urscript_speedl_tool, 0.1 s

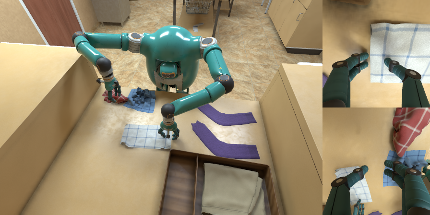R -310 725 698, 0 100 -1, 21 1 98, 36, tips 0 -27 146, 12 26 147, -12 26 147. L 4 859 499, 0 100 0, -99 0 12, 36, tips 0 27 146, 12 -25 147, -12 -26 147. Base. Camera 878, -4 77 64, 100 5 0

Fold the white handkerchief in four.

speedl(in_tool([0.000, 0.000, 0.000, 0.00, 0.00, 0.00]), a=5) # right
rq_move(182) # right
set_thumb([0.000, 0.000, 0.000]) # right
set_index([0.000, 0.000, 0.000]) # right
set_middle([0.000, 0.000, 0.000]) # right
speedl(in_tool([-0.003, 0.000, 0.006, 0.00, 0.00, 0.00]), a=5) # left
rq_move(184) # left
set_thumb([0.000, 0.000, 0.000]) # left
set_index([0.000, 0.000, 0.000]) # left
set_middle([0.000, 0.000, 0.000]) # left
set_base([0.000, 0.000, 0.00])
